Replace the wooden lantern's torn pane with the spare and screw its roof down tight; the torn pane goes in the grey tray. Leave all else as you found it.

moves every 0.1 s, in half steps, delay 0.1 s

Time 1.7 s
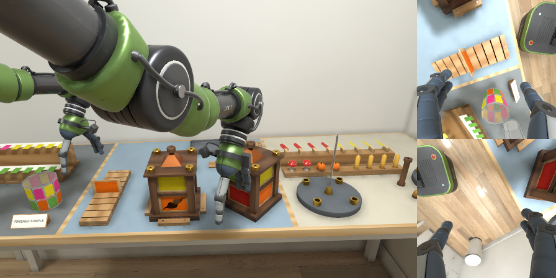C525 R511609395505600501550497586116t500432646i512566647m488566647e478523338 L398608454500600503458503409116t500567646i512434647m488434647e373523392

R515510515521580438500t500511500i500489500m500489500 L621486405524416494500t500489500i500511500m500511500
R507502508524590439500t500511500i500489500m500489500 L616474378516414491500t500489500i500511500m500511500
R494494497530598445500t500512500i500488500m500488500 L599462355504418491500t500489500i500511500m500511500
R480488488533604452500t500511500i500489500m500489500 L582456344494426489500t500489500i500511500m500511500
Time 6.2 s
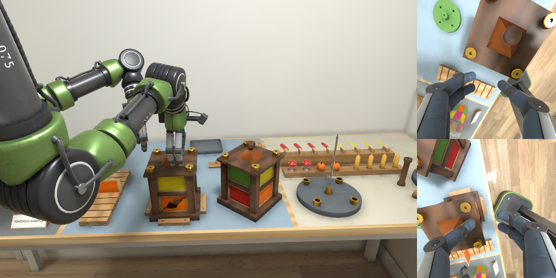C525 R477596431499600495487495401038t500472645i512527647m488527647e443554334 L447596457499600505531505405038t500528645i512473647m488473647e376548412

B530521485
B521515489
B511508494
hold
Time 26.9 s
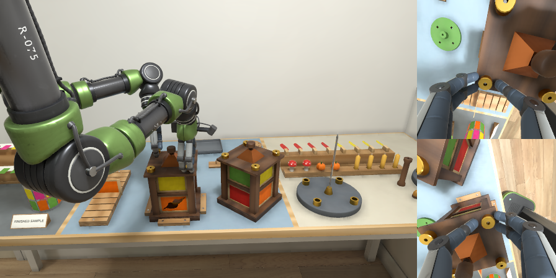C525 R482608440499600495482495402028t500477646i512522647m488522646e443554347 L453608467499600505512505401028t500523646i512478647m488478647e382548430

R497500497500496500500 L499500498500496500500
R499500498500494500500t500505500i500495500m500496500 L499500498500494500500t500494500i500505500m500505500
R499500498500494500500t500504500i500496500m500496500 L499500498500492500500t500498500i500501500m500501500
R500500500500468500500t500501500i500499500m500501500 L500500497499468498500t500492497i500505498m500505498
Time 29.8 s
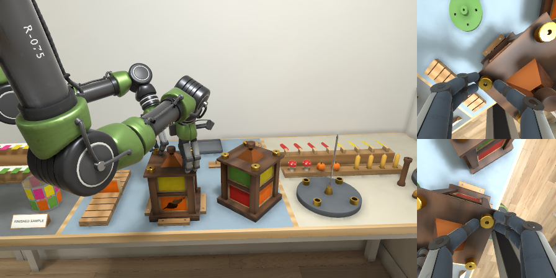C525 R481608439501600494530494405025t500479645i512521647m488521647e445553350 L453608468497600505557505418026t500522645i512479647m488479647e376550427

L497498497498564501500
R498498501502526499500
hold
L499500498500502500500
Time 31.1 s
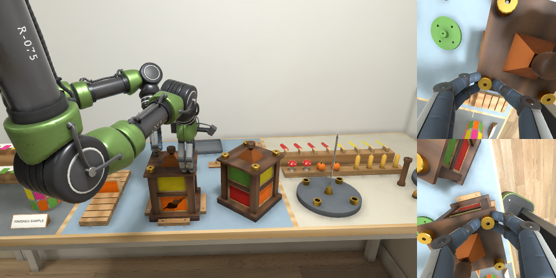C525 R482608440499600495486495401019t500482645i512518647m488518647e443554347 L453608467499600505516505401019t500518646i512482647m488482647e381548430

R496498501503372500500t500510496i500491497m500492497 L502498499499372498500
R496496501503354500500t500511496i500491497m500491497 L502496499499354498500t500485494i500512496m500513495
R494496500501348502500t500513494i500490496m500490496 L502496499499348498500m500513495
R494496500503346503500t500515494i500488496m500488496 L502496499500346497500
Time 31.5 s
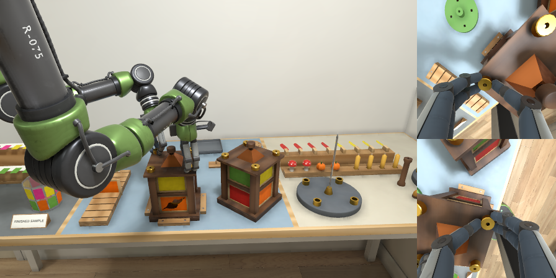C525 R482609440502600495542495409015t500483644i512516646m488516646e445553351 L453609468496600504567505426015t500516644i512484646m488484646e375551426

R495496497501346502500 L501496502502346499500
R496496495501352502500t500514494 L500498503502354499500
R498496494500392500500 L500498503502392499500
R497496497498436501500 L501496502502438496500
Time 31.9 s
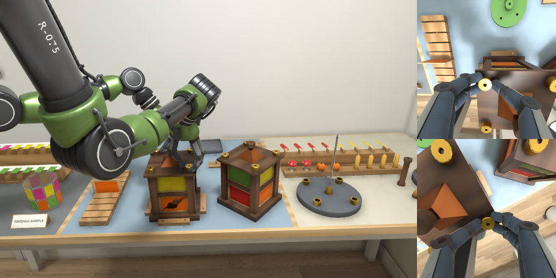C525 R481609439506600499595494469015t500484644i512516646m488516646e451551360 L453609468493600500600507499015t500516644i512484646m488484646e368553419

L500496500
Rt500509497i500492497m500493497
hold
hold
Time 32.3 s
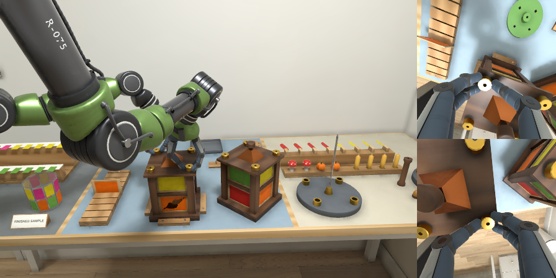C525 R481609439505600500600495496015t500484644i512516646m488516646e453550363 L454609468495600498596505526015t500516644i512484646m488483646e366553418

R497498497500502500500t500507498i500494498m500494498 L500496500500502500500t500489496i500509497m500510497
R497496497501512502500t500502499i500498499m500498499 L500496500500512500500t500496499i500503499m500504499
R499494498501552502500t500499500i500501500m500501500 L502494499500550500500t500501500i500499500m500499500
R497494500501596502500t500498500i500502500m500502500 L500494497502594499500t500502500i500498500m500498500
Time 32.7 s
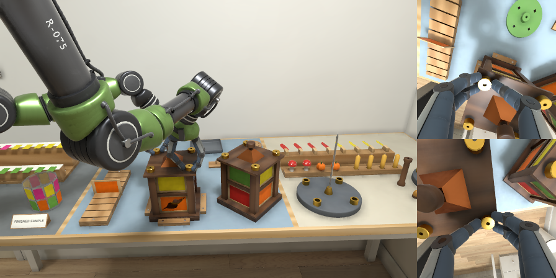C525 R481608439505600500599495489018t500482645i512517646m488518646e452550362 L454608468495600499598505519017t500517645i512482646m488482647e366553418

R497494500501630502500t500497500i500503500m500503500 L502494496500628497500t500503500i500497500m500497500
R498496501501646502500 L500496494500646497500
R498498501501652502500 L500496494497654497500t500502500
R500498503501654502500t500499500i500502500 L500498494497656497500t500502500i500499500m500499500
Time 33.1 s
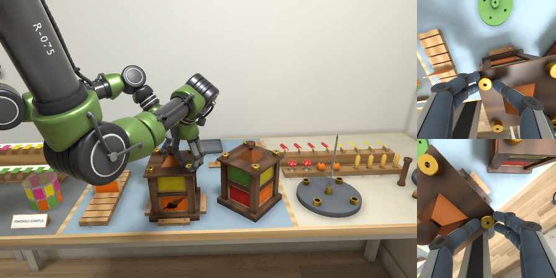C525 R481608439503600496566495425023t500480645i512520646m488520646e447553354 L454608468495600503586506449023t500520645i512480646m488480647e372552423

R501500502500654500500t500498500i500502500m500501500 L499498496499656498500t500502500i500499500m500499500
R503500503502646499500 L496500495500648500500t500502501i500498500m500499500
R503500503503608497500t500498501 L496500495498608501500t500502501m500499500
Ri500501500m500501501 L496500495498562501500m500499500
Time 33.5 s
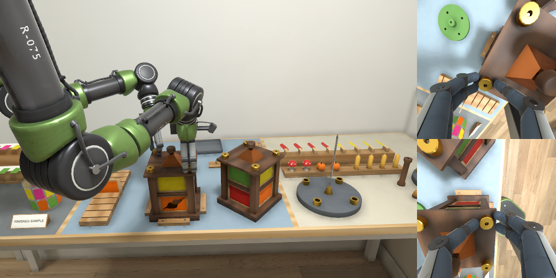C525 R482608439500600493501493400026t500478645i512521646m488521646e444554348 L453608468499600506531506405026t500522645i512478646m488479647e378549428

Lt500501500
Rm500501500
hold
hold
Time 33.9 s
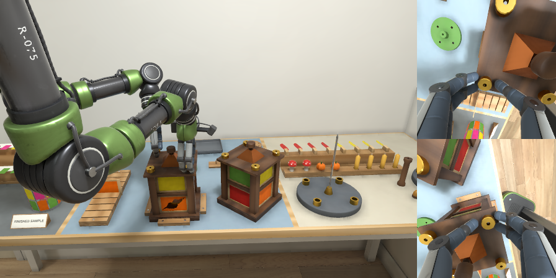C525 R482608440499600495483495402028t500477646i512522647m488522646e442554347 L453608467499600505513505401028t500523646i512478646m488478647e382548430

Rt500504500i500496500m500496500 Lt500496500i500504500m500505500
R499498498498498501500t500505500i500495500 L499498498500498500500t500495500i500505500
R499498498498496501500t500505500i500495500m500496500 L499498498500496500500t500495500m500505500
R499500498500494500500t500505500i500495500m500495500 L497498500500494500500t500495500i500505500m500501500
R499500498500484500500t500502499i500499499m500499499 L497500497499484498500t500498499i500501500m500503499
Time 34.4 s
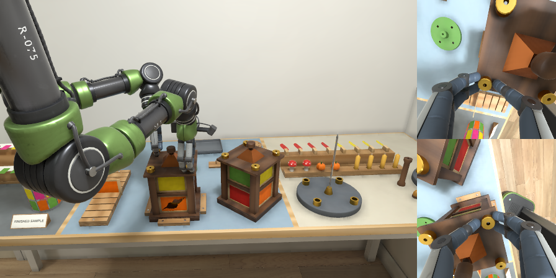C525 R482608440499600495483495402020t500481646i512519647m488519647e443554347 L453608467499600505514505401020t500519646i512482646m488481647e382548430

R499500498501448502500t500507497i500494498m500494498 L499500498499448498500t500494497i500504498m500507497
R497500500501406502500t500513494i500489496m500489496 L500500497499406498500t500489495i500508497m500511496
R496498501503372500500t500517492i500487495m500487495 L502498499499372498500i500508497
R494496500504356502500t500516493 L502496499499356498500t500489495i500508497m500511496
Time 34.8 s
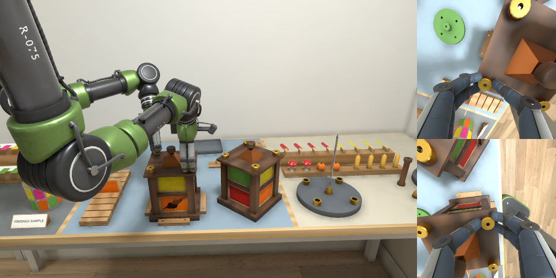C525 R482609440500600494506494400016t500484645i512516646m488517646e444554348 L453609467498600505535505407016t500517644i512484646m488483646e379549429

R494496500504348502500 L502496499499350498500t500487495i500509497m500512496
R495496497503346503500 L502496499500348497500t500486494i500510496m500513495
R496496495501346502500 L501498502502346499500t500485494
R498496494501354502500 L500498503502354499500i500511496m500514495
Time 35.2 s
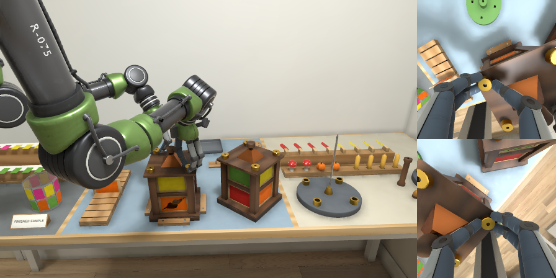C525 R481609440504600496575494434015t500484644i512516646m488517646e448552355 L453609468495600502591506460015t500516644i512484646m488483646e371552422

R498496494500392503500 L501496502502392499500
R499496496498436501500
R500496497498472501500
hold
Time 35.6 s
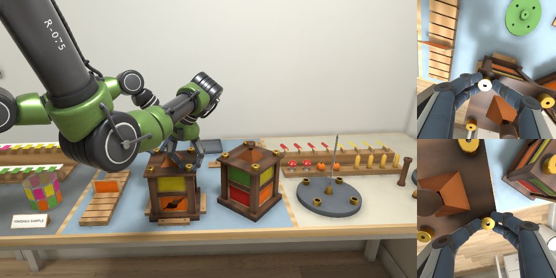C525 R481609439505600500600495492015t500484644i512516646m488517646e453550363 L453609468494600498597506522015t500516644i512485645m488483646e367553418

hold
hold
R497496497500502500500t500512495i500491497m500491497 L499496498502502499500t500489496i500508497m500511496
R497496497500512500500t500504499i500497499m500497499 L499496498502512499500t500496499i500503499m500504499
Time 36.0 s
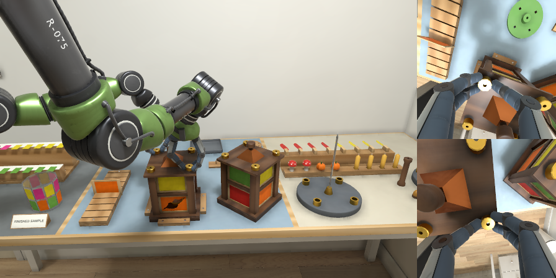C525 R481609439505600500600495496015t500484644i512516646m488517646e453550364 L454608468495600498596505526015t500516644i512485646m488483646e366553418

R496494498500552500500t500499500i500501500m500501500 L500494497502550499500t500501500i500499500m500499500
R497492500501596502500t500498500i500502500m500502500 L500494497500594497500t500502500i500498500m500498500
R497494500501630502500t500497500i500503500m500503500 L500494494499628498500t500503500i500497500m500497500
R497496500501646502500 L500494494499646498500
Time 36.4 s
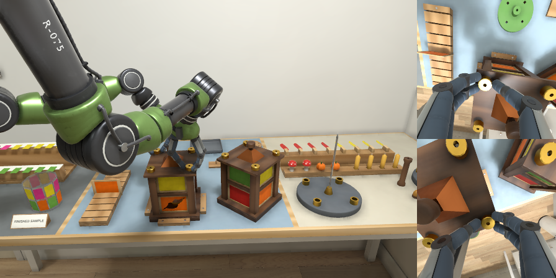C525 R481608439505600498594495467020t500482645i512518646m488519646e452551361 L454608468495600500600505497020t500519645i512482646m488481647e367553419

R498498501503652500500m500501500 L500496494499654498500m500498500
R500498503503654500500 L500498494497656497500
R503500503502656499500 L499500496499656498500t500502500i500498500m500499500
R504502502502648499500t500499500i500501500 L496502495500648500500m500499500
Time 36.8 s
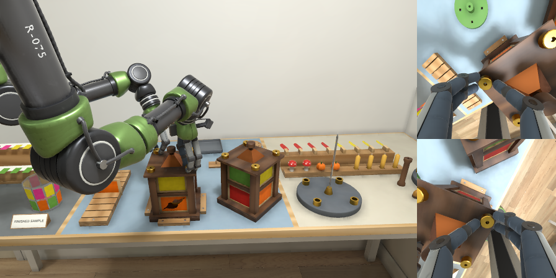C525 R482608439502600495539494408023t500480645i512520646m488521646e446553352 L454608468496600504565506425023t500520645i512480646m488479647e374551425

R501500502502608499500t500498500 L496500495500608500500t500502501
Ri500501500 L496498495497562500500t500502501i500499501
R497498500502526499500i500501500m500501500
Rt500499500i500501500 L497498497498510501500i500499500
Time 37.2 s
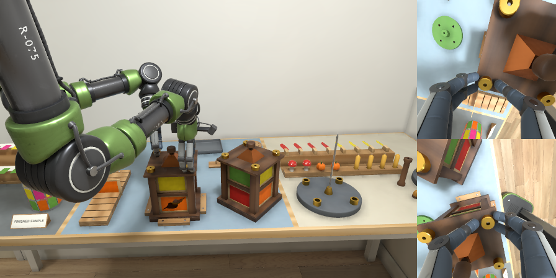C525 R482608440499600495484495401025t500478645i512521646m488521646e443554347 L453608467499600505514505401028t500523646i512478647m488478647e381548430

Ri500501500
hold
Rt500499500i500501500m500501500
Rt500503500i500497500m500497500 Lt500495500i500504500m500504500
R499498498500498500500i500496500m500496500 L499500498502496499500m500505500
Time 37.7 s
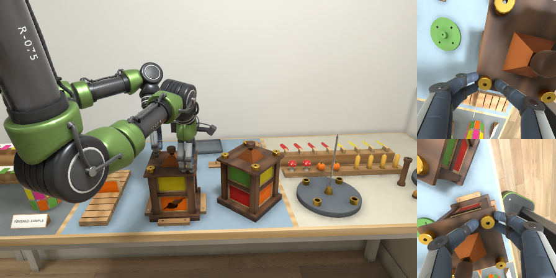C525 R482608440499600495482495402027t500477645i512522646m488522646e443554347 L453608467499600505512505401028t500523646i512478646m488478647e382548430

R499498498500496500500i500496500 L497500500502494499500t500494500i500504500m500505500
R500500497502494499500t500503500i500496500m500496500 L497500500500494500500t500496500i500504500m500505500
R500500500503486500500t500503500i500496500m500496500 L497500497500486500500t500499499i500499500m500501499
R500500500503448500500t500503500i500501500m500501500 L500500497499448498500t500493497i500504499m500506498
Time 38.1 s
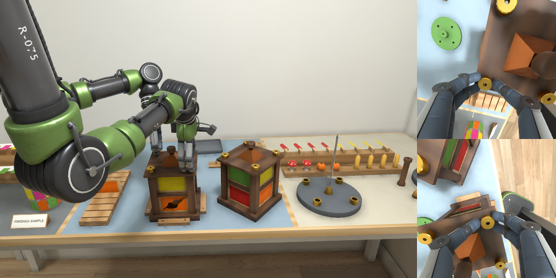C525 R482608440499600495484495401020t500481645i512518647m488518646e443554347 L453608467499600505515505401019t500518646i512482646m488482647e381548430

R498498501501406502500t500502499i500497499m500498499 L500500497499406498500t500486494i500509497m500511496
R496498501503372500500t500508496i500492497m500493497 L502498499499372498500t500483492i500513495m500515494
R493498501503354500500t500515493i500487495m500487495 L502498499499356498500t500484493
R493496501504348502500t500516493m500487495 L503496500500348497500t500484493i500512496m500514495
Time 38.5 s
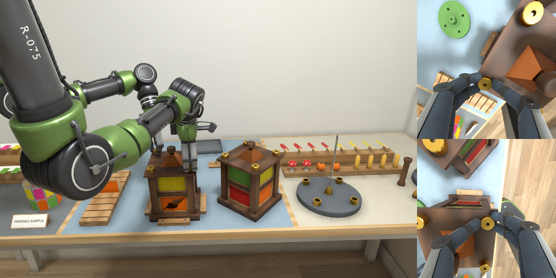C525 R482609440501600495523494403017t500482644i512516646m488517646e444554349 L453609467497600505551505414015t500516644i512483646m488483646e377550427

R493496498503346503500t500513495i500490496m500489496 L501496502500346497500
R495496497501346502500t500514495i500489496m500487496 L500496503500346497500
R495496494500354500500t500512496i500491497m500489497 L498498504502354499500
R496496495500392500500t500509497i500494498m500492498 L500498503503392497500
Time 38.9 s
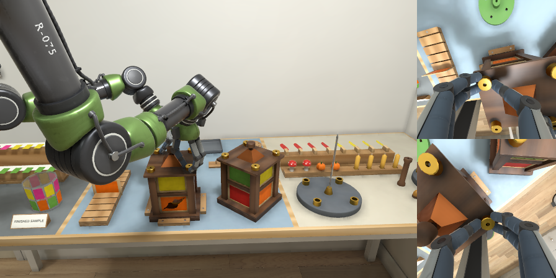C525 R482609440505600498587495451015t500483644i512515646m488516646e450552358 L454609468494600501598506480015t500516644i512484646m488484646e369553420

hold
Rm500492497
Ri500493498
R497498497t500510496i500492497m500491496
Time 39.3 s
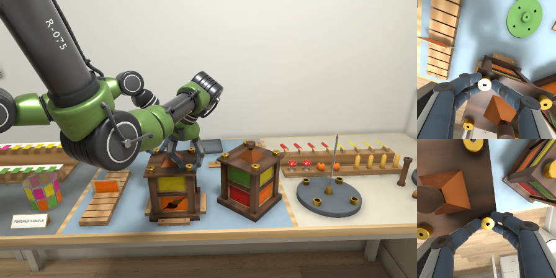C525 R481608439505600500600495495016t500483644i512516646m488516646e453550363 L454609468495600499597505526015t500515644i512484646m488484646e366553418

Rt500512496i500490497m500489496
Rt500510496i500492497m500491497 Lt500488496i500509497m500511497
R497496497500502500500t500503499i500497499m500497499 L500496500500502500500t500496499i500503499m500504499
R497496497500512500500t500499500i500501500m500501500 L500496500499512498500t500501500i500499500m500499500
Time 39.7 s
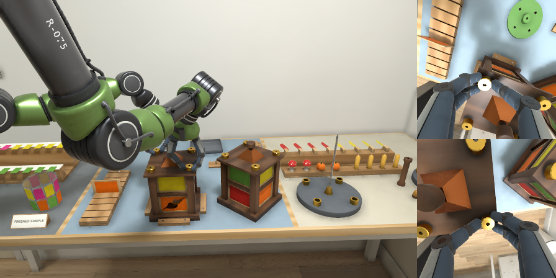C525 R481609439505600500600495496015t500483644i512516646m488516646e453550363 L454608468495600499596505527015t500516644i512483646m488483646e366553418

R497496497500552500500t500498500i500502500m500502500 L499496498499550498500t500502500i500498500m500498500
R497494500501596502500t500497500i500503500m500503500 L500494497500594497500t500503500i500497500m500498500
R497494500501632502500 L500494497500630497500t500503500m500498500
R497496503501648502500 L500496494500648497500
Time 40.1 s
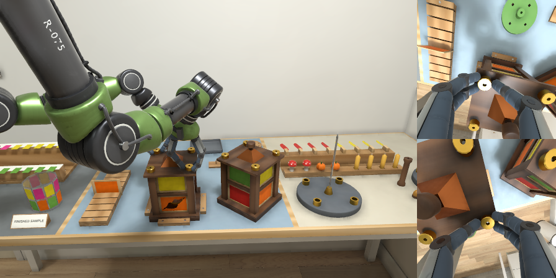C525 R481608439505600499597495475020t500481644i512518646m488519646e452551361 L454608468495600500600505506020t500518645i512481646m488481647e367553419

R500498503501652502500i500502500m500501500 L500496494499654498500t500502500m500498500
R501498504503654500500t500499500m500501500 L502498493499656498500t500502500i500499500
R503500503502654499500t500498501i500502500m500501500 L499498496499656498500t500502500i500499500
R503500500502648499500t500498501m500501500 L496500495500648500500i500499500
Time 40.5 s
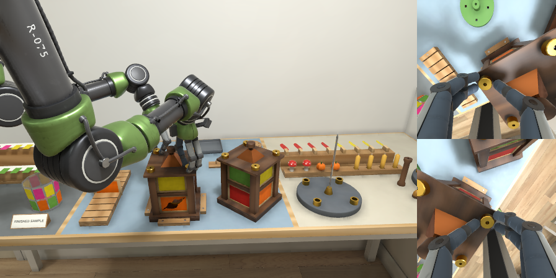C525 R482608439502600495549494413024t500479644i512521646m488521646e446553352 L454608468496600504573506432025t500521645i512479646m488479647e374551425

R501500502502608499500t500498501m500501500 L495500497500608500500t500501500
R500498503504562499500 L496498495498564501500i500499500
L497498497
hold
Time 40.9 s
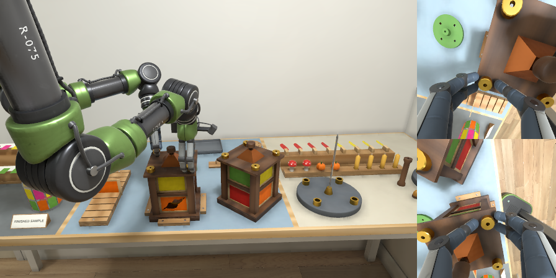C525 R482608440499600494486494401027t500477645i512522646m488522646e443554347 L453608467499600506517506402027t500522645i512478646m488478647e381548430

hold
hold
Rt500504500i500496500m500496500 Lt500497500i500504500m500505499
R497500497500498500500t500505500 L499500498500496500500m500506499
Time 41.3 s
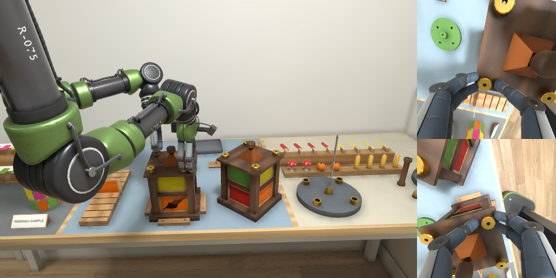C525 R482608440499600495482495402026t500478645i512521646m488521646e443554347 L453608467499600505512506401026t500522645i512478646m488479647e382548430

R497500497498496501500t500505500i500496500m500496500 L499500498500494500500t500496501i500505500m500506500
R499500498500494500500t500504500i500496500m500495500 L497500500499492498500t500496501i500505500m500500501
R500498500500486500500t500501500i500499500m500499500 L499500498499486498500t500496500m500499500
R499498498500448500500t500508497i500495498m500495498 L499500498499448498500t500497498i500502499m500504498
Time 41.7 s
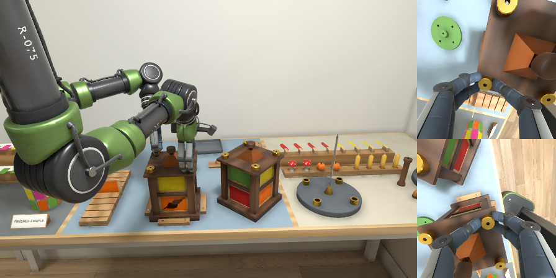C525 R482608440499600495484495401018t500482646i512518647m488518647e443554347 L453608467499600505515505401019t500518646i512483647m488482647e381548430

R497498500501406502500t500514494i500489496m500490496 L500500497499406498500t500493497i500506498m500509497
R496498501503372500500t500517492i500487495m500487495 L502498499499372498500t500490495i500508497m500512496
R494498500504354502500i500489496 L503498497499356498500t500488495i500509497m500512496
R494496500504348502500t500516493i500488496m500487496 L502496499499348498500t500487494i500509496m500512495
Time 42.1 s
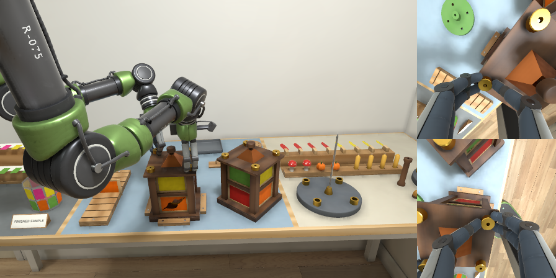C525 R482609440502600495541494409015t500484644i512516646m488517646e445553351 L453609468496600504567505426016t500517644i512485646m488483646e375551426

R495496497503344503500m500487495 L502496499500346497500t500485494i500511496m500514495
R496496495501344502500 L500498500502346499500t500486494
R498496494501352502500 L501498502502354499500m500513495
R498496494498392501500 L501496502502394499500i500510496
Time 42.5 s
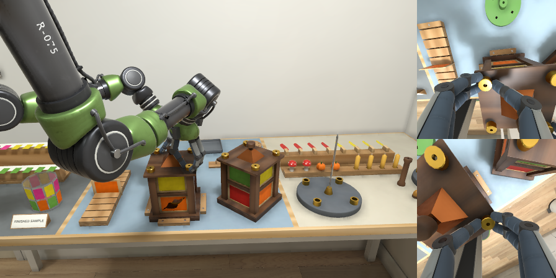C525 R481609439505600498591494460015t500484644i512516646m488516646e450552358 L453609468494600500599506490015t500517644i512485646m488484646e369553420

R499496496498436501500 L502496499502438496500
R497496497498472501500 L502496499
L502496499502490499500
hold
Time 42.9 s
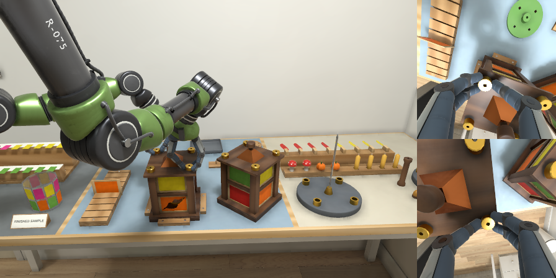C525 R481608439505600500600495496015t500484644i512516646m488517646e453550363 L453609468495600498596505526015t500516644i512485646m488484646e366553418

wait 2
R499498498
hold
R499496498500502500500t500508497i500494498m500493498 Lt500493497i500505498m500507498
R497496497500504500500t500501500i500500501m500499500 L500496500502504499500t500499500i500501500m500501500
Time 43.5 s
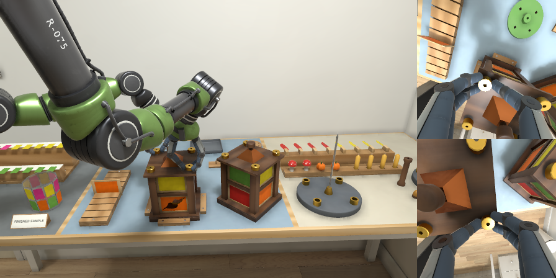C525 R481608439505600499600495496015t500484644i512516646m488517646e453550364 L454609468495600498596505527015t500516644i512485646m488483646e366553418

R497494497501530502500t500499500i500501500m500501500 L502496499502528499500t500502500i500499500m500499500
R499494498501574502500t500497500i500502500m500502500 L500494497500574497500t500503500i500498500m500498500
R497496500501614502500t500497499i500503499m500503499 L502494496499614498500t500503500i500498500m500498500
R497496500501640502500 L502494496499640498500
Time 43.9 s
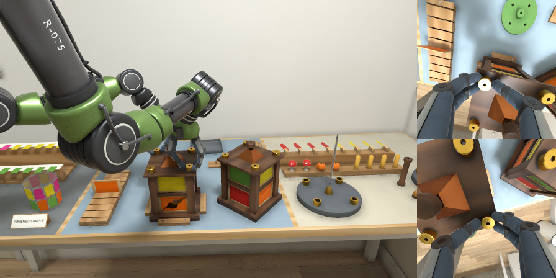C525 R481608439505600499597495475020t500481645i512518647m488519646e452551362 L454608468495600500600505506021t500519644i512482646m488481647e367553418

R498496501501650502500m500501500 L500496494500650497500
R500498503503654500500t500499500 L500496494499656496500i500498500m500498500
R503498503502654499500t500498501i500501501 L498498494499656498500t500502501i500497500
R503500500502654499500t500498501i500502500m500501500 L496500495500656500500
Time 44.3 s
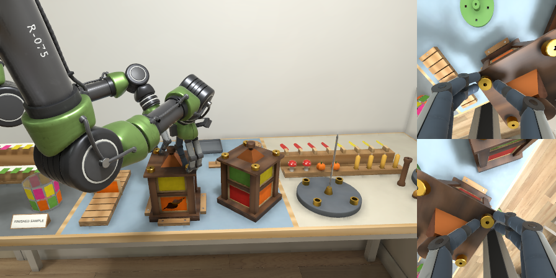C525 R481608439502600495549494413023t500480644i512520646m488521646e447553353 L454608468496600504573505432023t500520644i512480646m488479647e373551424

R503500503502630499500t500498501i500502500 L495502497500630500500t500502501
R500500503503584500500i500501500 L496500495498586501500t500502500i500499500
hold
R497500500502516499500t500499500 Lt500501500
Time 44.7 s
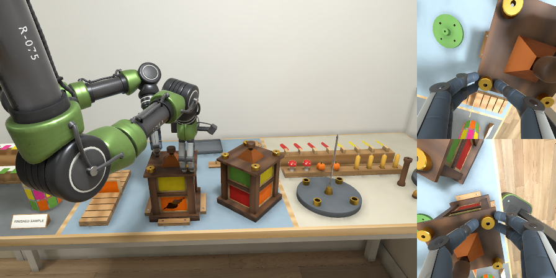C525 R482608440499600495486494401027t500478645i512522646m488522646e443554347 L453608467499600506517506402027t500523645i512478646m488478647e381548430

hold
hold
hold
hold
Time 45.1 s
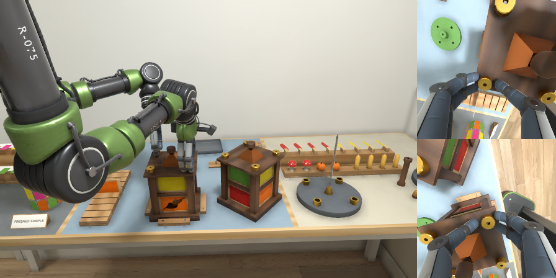C525 R482608440499600495482495402028t500477645i512522646m488522646e443554347 L453608467499600505513505401028t500524645i512478646m488478647e382548430

Rt500504500i500496500m500496500 Lt500495500i500504500m500506500
R500498497500496500500 L497500500500496500500
R500498497500494500500t500504500i500496500 L497500500500494500500t500495500i500504500m500506500
R500498497500492500500t500504500i500496500m500496500 L497500500499492498500t500495500i500504500m500501499
R499500498500468500500t500499500i500501500m500501500 L499500498499468498500t500498499i500501500m500503499
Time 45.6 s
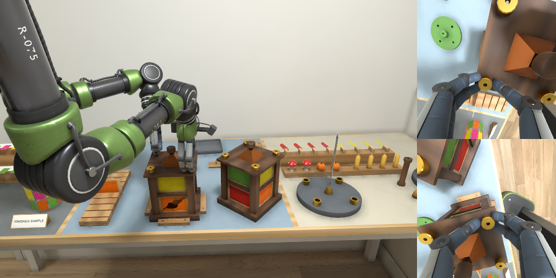C525 R482608440499600495484495401020t500481645i512519646m488519646e443554347 L453608467499600505515505401019t500519645i512482646m488483647e382548430

R497500500501426502500t500504499i500497499m500497499 L500500497499426498500t500493497i500504498m500507497
R496500501503388500500t500509496i500493497m500493497 L500500497499388498500t500489495i500508497m500511496
R496498501504362502500t500515494i500489496m500489496 L502498499499364498500
R494496500504352502500t500512495i500492497m500492497 L502498499499352498500t500489496i500508498m500511497
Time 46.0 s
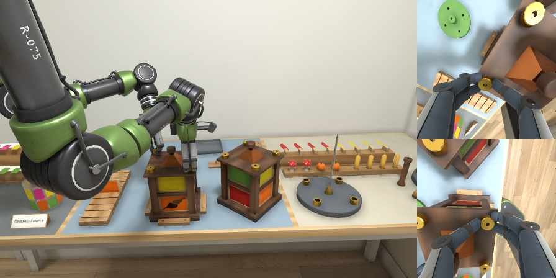C525 R482609440501600494523494403016t500483644i512516645m488517645e444554349 L453609467497600504552505415016t500517644i512484646m488484646e378550428

R494496500503346503500t500512495i500492497m500491497 L503496500500348497500t500487495i500509497m500512496
R495496497501346502500t500511496i500493498m500492498 L501496502500348497500t500485494i500510496m500513495
R496496495500346500500t500509497i500494498m500493498 L500498503502348499500m500514495
R496496495500370500500t500510496m500492498 L500498503502372499500i500510496
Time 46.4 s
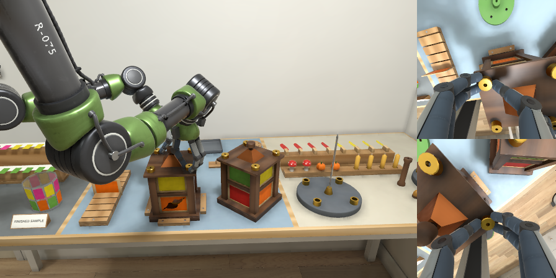C525 R482609439505600497587495451016t500483644i512516645m488517646e449552357 L453608468495600501598505480015t500517644i512484645m488484646e369552421

R496496495500416500500t500512495i500492497m500491497 L501496502502416499500
R497496497498458501500t500514494i500491497m500489496
Rt500509497i500494498m500493498 Lt500490496i500506498m500509497
L500498500t500489496m500510496
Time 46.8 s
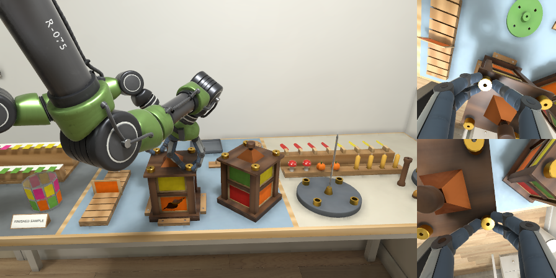C525 R481608439505600500600495496015t500483644i512516645m488517646e453550363 L454608468495600498596505526015t500517644i512484646m488484646e366553418

R497496497500498500500 Lt500488495i500508497m500512495
Lt500486494i500510496m500514495
Lt500485494i500511496
R499498498500502500500t500505499i500497499m500496499 Lt500493497i500506498m500507497
R497496497500504500500t500499500i500499500m500499500 L500496500502504499500t500501500i500500501m500500501
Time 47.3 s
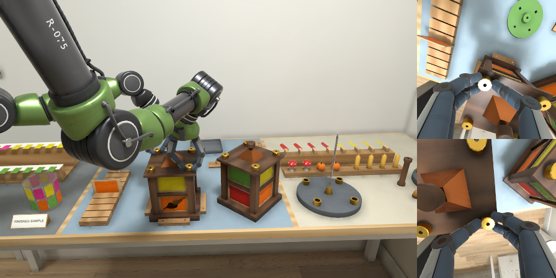C525 R481608439505600500600495497016t500483644i512516646m488517646e453550364 L454608468495600498596505527015t500516644i512484646m488484646e366553418

R497496497501530502500t500498500i500501500m500501500 L500496500502530499500t500502500i500498500m500499500
R496494498501574502500t500497500i500503500m500503500 L499494498502574499500t500503500i500497500m500498500
R497494500501614502500 L500496497500614497500t500503500i500497499m500497499
R498496501501640502500 L500496494499640498500
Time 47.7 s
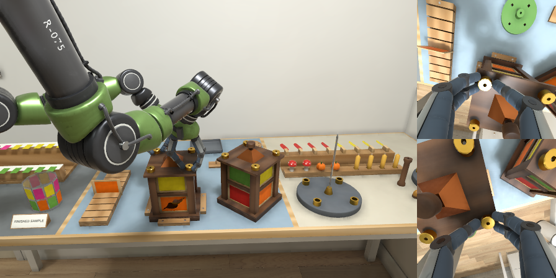C525 R481608439505600499597495475021t500481645i512519646m488519646e452551362 L454608468495600500600505506021t500519644i512481646m488481647e367553418

R500498503501650502500 L502496493497650497500i500499500m500497500
R500498503503654500500 L502496493497654497500t500502500i500499500
R500498503502656499500t500499500i500501500m500501500 L499498496499656498500t500502501i500499501
R503500500502656499500t500498500i500502500 L496500495500656500500t500502501i500498501
